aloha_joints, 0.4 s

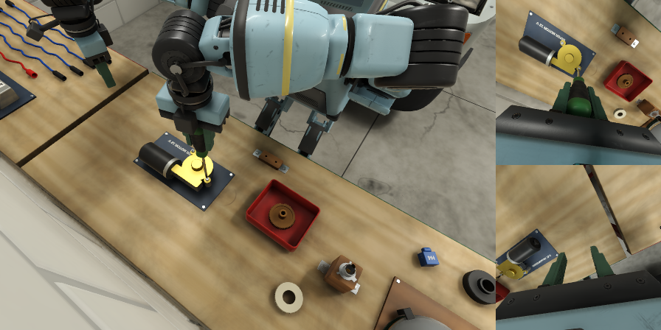R joints 151 59 -95 106 -70 104 -111, 470 -317 1024, 0 0 -100, -34 -94 0, 46. L joints 165 9 -114 81 134 -84 78, 502 16 1053, 1 -1 -100, -30 95 -1, 29. Torso joints 322. Base. Camera 726 272 1494, -45 -28 -85, -57 82 3
[2.885, 0.155, -1.989, 1.417, 2.340, -1.459, 1.363, 0.27, 2.631, 1.024, -1.655, 1.843, -1.230, 1.823, -1.944, 0.42, 0.322, 0.000, 0.000, 0.000]

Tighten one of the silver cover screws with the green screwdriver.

[2.901, 0.140, -2.019, 1.412, 2.365, -1.450, 2.136, 0.00, 2.629, 1.024, -1.656, 1.844, -1.232, 1.820, -1.945, 0.42, 0.323, 0.000, 0.000, 0.000]
